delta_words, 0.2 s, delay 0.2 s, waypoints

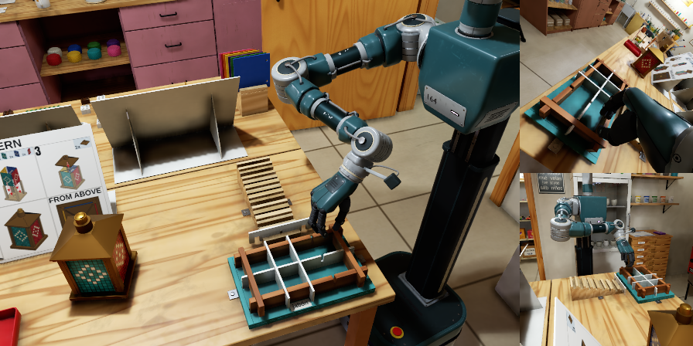R 145 757 689, 1 100 -6, -91 -1 -42, 19, tips 15 30 124, 24 64 126, 6 64 125, -10 41 64, -21 40 57. Base. Camera 849, -2 64 76, 100 3 0

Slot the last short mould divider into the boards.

R left 50 away 20 tipaway 1 ccw 29 tipleft 1 close 9t500508499i500495499m500497500r500499501l500499501 B500500500
